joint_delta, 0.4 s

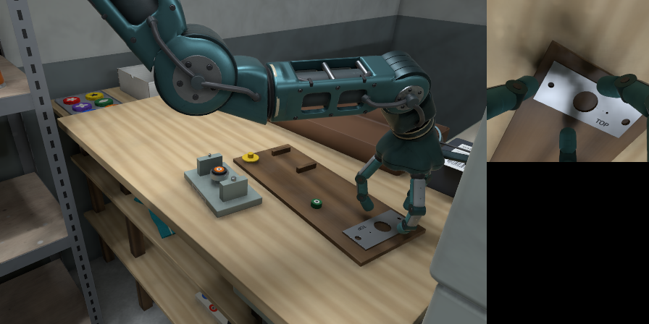R joints 32 28 64 17 -56 153, 537 -252 38, 0 0 -100, -98 17 0, 64, tips 0 -40 152, 35 20 152, -35 20 153. Torso joints 826. Base. Camera -3 -459 407, 59 65 -48, 75 -67 2

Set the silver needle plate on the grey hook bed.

R501503465507531487501t500500500i500500500m500500500 B500500500
